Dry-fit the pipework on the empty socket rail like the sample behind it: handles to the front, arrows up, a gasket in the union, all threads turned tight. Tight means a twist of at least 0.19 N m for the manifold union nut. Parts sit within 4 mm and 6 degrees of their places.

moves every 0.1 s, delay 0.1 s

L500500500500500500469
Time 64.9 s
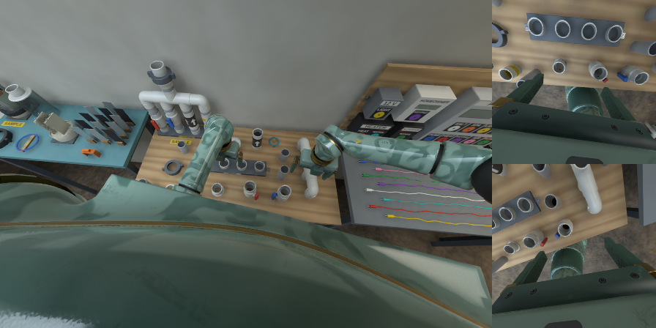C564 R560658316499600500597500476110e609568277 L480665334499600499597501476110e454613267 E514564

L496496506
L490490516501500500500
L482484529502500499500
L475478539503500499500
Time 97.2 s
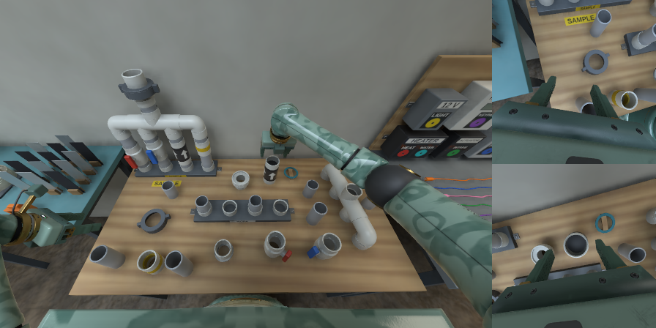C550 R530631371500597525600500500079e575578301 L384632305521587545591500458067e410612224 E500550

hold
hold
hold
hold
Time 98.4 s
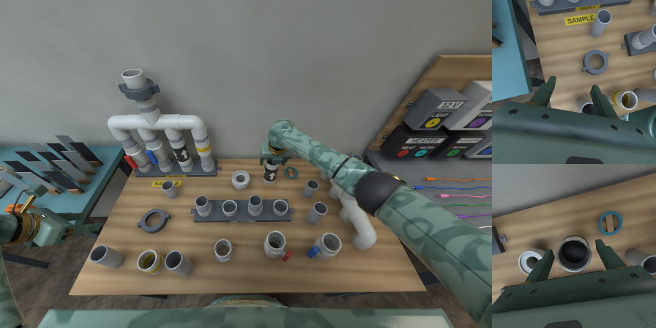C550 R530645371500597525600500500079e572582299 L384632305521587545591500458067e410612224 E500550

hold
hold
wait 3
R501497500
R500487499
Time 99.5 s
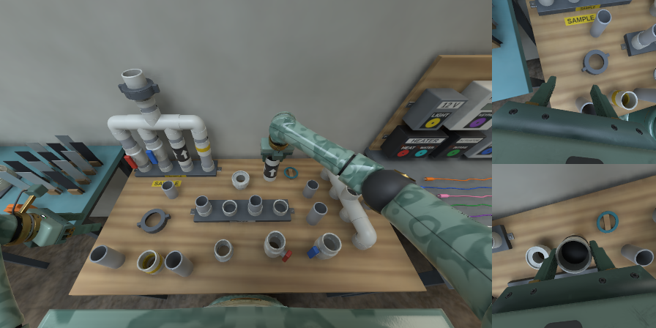C550 R529635368500596526600500500058e575581299 L384632305521587545591500458067e410612224 E500550

R482464462
R480465460
R480466459
R480468459
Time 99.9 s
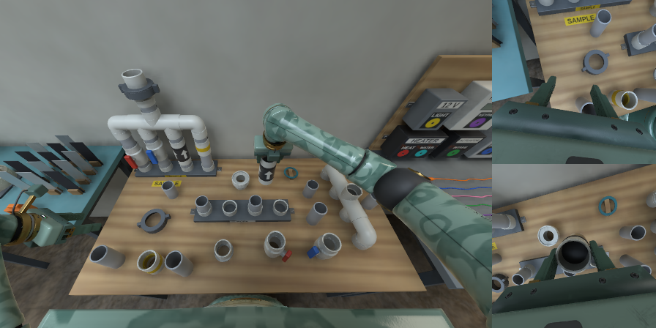C550 R522620353500596526600500501058e580579299 L384632305521587545591500458067e410612224 E500550

R481472460
R483482465
R486492471
R490504480
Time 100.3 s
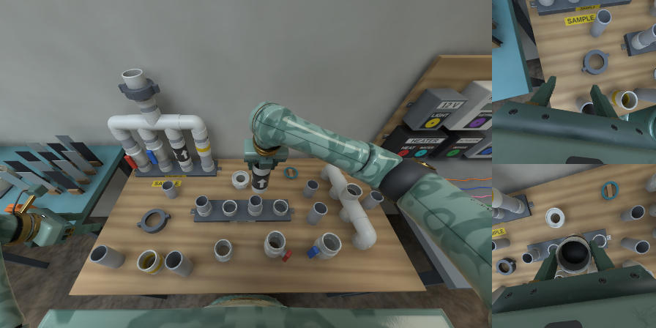C550 R514611338500596526600500501058e581574301 L384632305521587545591500458067e410612224 E500550

R493511488
R497509494
R499503497
hold
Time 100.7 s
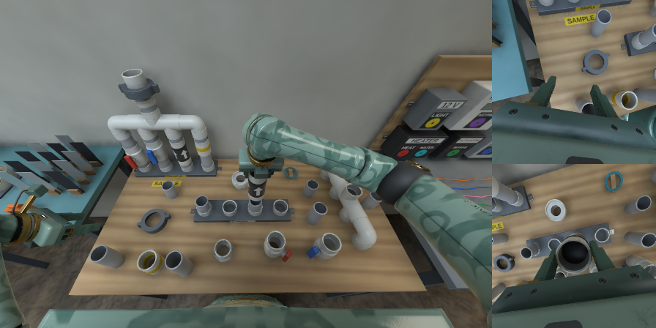C550 R512614334500597526600500501058e580576301 L384632305521587545591500458067e410612224 E500550

hold
R500505498
R500512496
R500516495
R500516495
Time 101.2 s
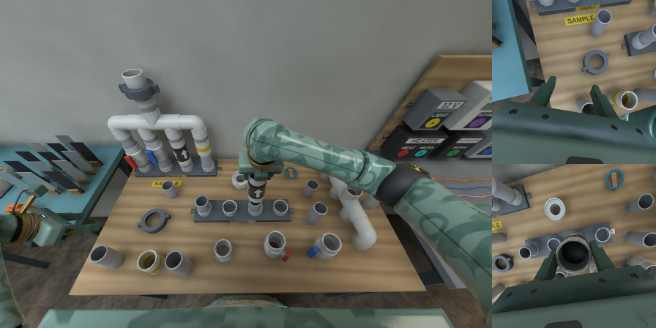C550 R512617333500597526600500501058e580577300 L384632305521587545591500458067e410612224 E500550

R500515497
R500514498
R500514499
R500513500
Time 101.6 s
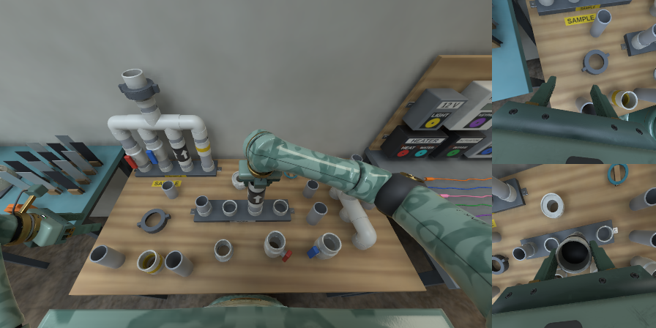C550 R512623332500597526600500501058e580582297 L384632305521587545591500458067e410612224 E500550

R500512500
R500511499
R500507499
hold
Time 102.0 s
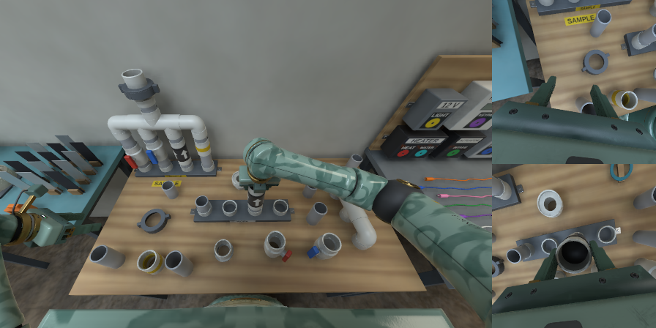C550 R512629332500597526600500501058e580585296 L384632305521587545591500458067e410612224 E500550

hold
R500503500499500500517
R500502500
R500501500
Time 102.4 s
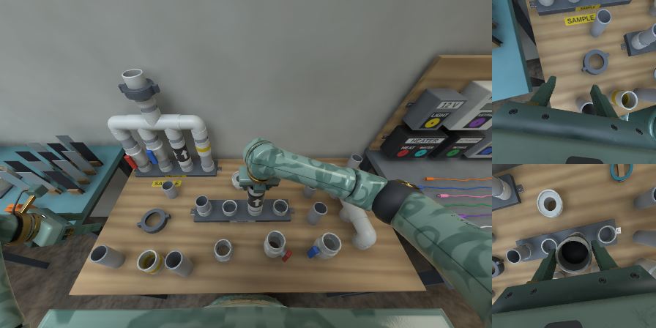C550 R512630332500597526600500501075e579585296 L384632305521587545591500458067e410612224 E500550

R500495499
R501483499
R500470499e500487509
R496460496501497500500
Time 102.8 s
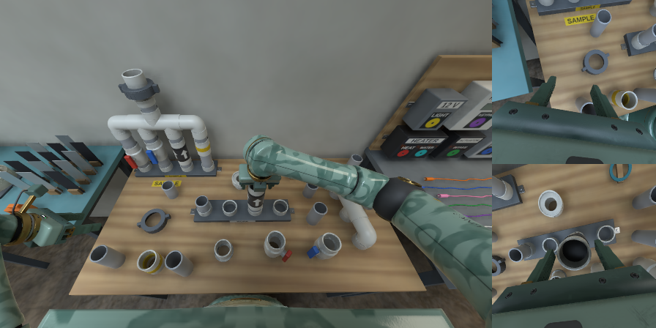C550 R512625332500597526600500501075e580583296 L384632305521587545591500458067e410612224 E500550

R490457491501493500495
R480468483502485500500
R469484474504477500500
R459502467505470501500e477518494
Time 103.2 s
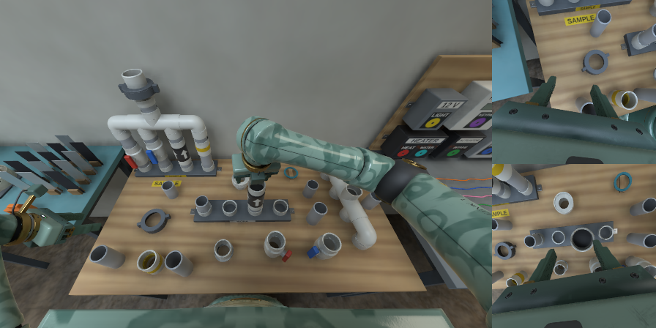C550 R506610327495596528599500517070e578575302 L384632305521587545591500458067e410612224 E500550

R453513462505466502500e473529487
R451517459505464503500e474532483
R451518458505464504500
R451517458505464505500
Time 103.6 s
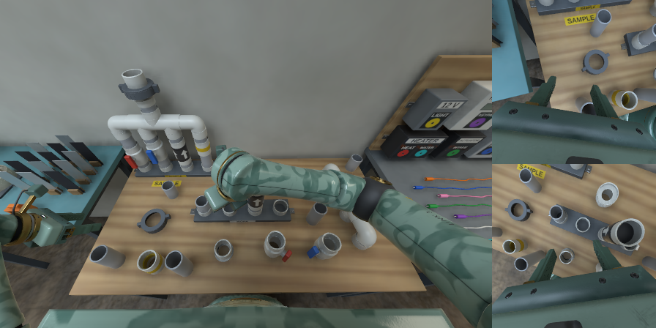C550 R486616311478593528579500562070e568585298 L384632305521587545591500458067e410612224 E500550

R451518458504464505500
R451518457504464506500
R452518457503464506500
R456516460502467506500
